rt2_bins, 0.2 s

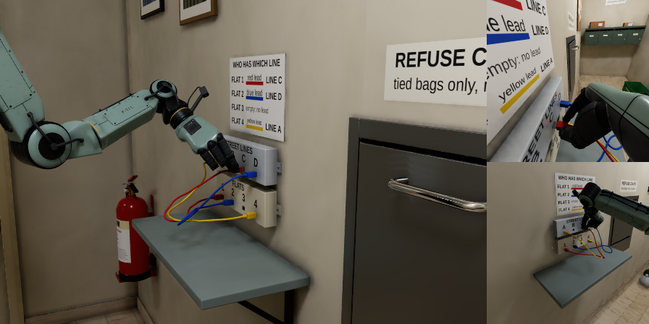R 655 191 207, 59 9 -80, 12 -99 -2, 1, tips 20 42 148, 23 71 150, 9 54 75, -14 52 68. Camera 429 -977 434, 21 96 -18, 98 -22 0

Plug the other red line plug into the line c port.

0 129 129 128 126 128 128 255 129 131 126 129 124 126 128 128 128 128 128 128
